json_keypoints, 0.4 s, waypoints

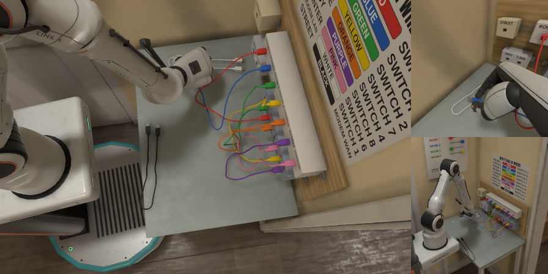R 506 278 99, -16 53 -83, 97 25 -3, 0, tips 22 51 176, 23 82 178, 10 64 89, -15 61 80, -31 59 73. Camera 451 -270 920, 7 32 -95, 97 -24 -1
{"arm": {"points": [525.2, 214.0, 198.6, 495.7, 275.6, 99.4, 515.3, 280.6, 98.7], "thumb": [21.8, 51.3, 175.9], "index": [22.7, 82.4, 177.6], "middle": [9.6, 63.5, 89.3], "ring": [-14.6, 61.0, 79.5], "little": [-31.1, 59.2, 72.5]}}

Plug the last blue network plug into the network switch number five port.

{"arm": {"points": [520.2, 195.2, 232.0, 513.4, 256.8, 128.8, 533.2, 254.7, 128.1], "thumb": [23.6, 62.3, 172.9], "index": [24.5, 71.8, 174.6], "middle": [9.5, 63.0, 89.9], "ring": [-14.9, 60.7, 79.4], "little": [-30.3, 58.9, 73.0]}}
